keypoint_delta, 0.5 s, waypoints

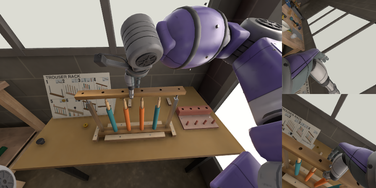R -40 236 297, -8 100 -1, -9 0 100, 33, tips 14 19 124, 21 67 125, 4 67 125, -13 67 122. L -406 -31 242, 24 -9 97, 97 0 -24, 96, tips 15 12 123, 21 -106 124, 4 -106 125, -13 -107 122. Base. Head -27 40. Camera 558, 0 65 76, 100 0 0

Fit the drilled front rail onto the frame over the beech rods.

R501507502498499513501500484t500529492i499485496m500492496r500494498 L500500500
